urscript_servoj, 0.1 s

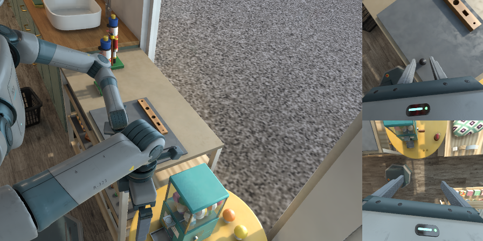R joints 3 115 8 117 118 -88 28, 408 -497 482, 0 0 -100, 0 -100 0, 128. L joints 61 21 -93 108 52 -110 161, 499 131 72, 12 41 -91, 96 -28 0, 47. Torso joints 895. Base. Camera 284 -872 1168, 35 66 -67, 93 -33 16
servoj([0.0580, 2.0144, 0.1340, 2.0426, 2.0518, -1.5335, 0.4803]) # right
rq_move(0) # right
servoj([1.0622, 0.3638, -1.6267, 1.8780, 0.9044, -1.9124, 2.8168]) # left
rq_move(161) # left
set_torso([0.895])
set_base([0.000, 0.000, 0.0000])

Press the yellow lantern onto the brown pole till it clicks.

servoj([1.0436, 0.3609, -1.6391, 1.8523, 0.8794, -1.8887, 2.8075]) # left
set_base([0.000, 0.000, -0.0005])
